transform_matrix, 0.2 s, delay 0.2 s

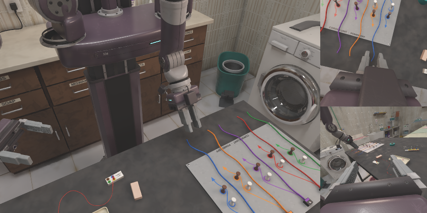R 253 -348 995, 62 78 -7, 78 -62 -2, 94. L 364 85 946, 54 6 -84, 10 -99 0, 26. Base. Camera 762 -257 1475, -66 37 -66, 49 87 0
right matrix: 0.062 0.784 0.617 0.253 0.041 -0.620 0.784 -0.348 0.997 -0.023 -0.071 0.995; gripper: 0.094
left matrix: 0.833 0.104 0.543 0.364 0.087 -0.995 0.057 0.085 0.546 0.000 -0.838 0.946; gripper: 0.026
base: 0.000 0.000 0.000

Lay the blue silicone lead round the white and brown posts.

right matrix: 0.062 0.785 0.617 0.253 0.041 -0.619 0.784 -0.348 0.997 -0.023 -0.071 0.995
left matrix: 0.837 0.092 0.540 0.361 0.081 -0.996 0.044 0.076 0.542 0.007 -0.841 0.917
base: 0.000 0.000 -0.001
